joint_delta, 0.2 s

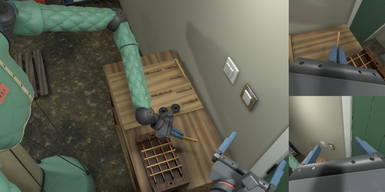R joints 44 32 -3 104 -100 66 -25, 879 -307 691, 65 75 -12, 76 -65 7, 110. L joints 62 34 -99 105 1 -59 -94, 795 20 135, 80 -20 -57, -27 -96 -4, 4. Torso joints 890. Camera 611 -566 1285, 1 58 -81, 100 -2 0

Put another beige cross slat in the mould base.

L472429524486495365544496
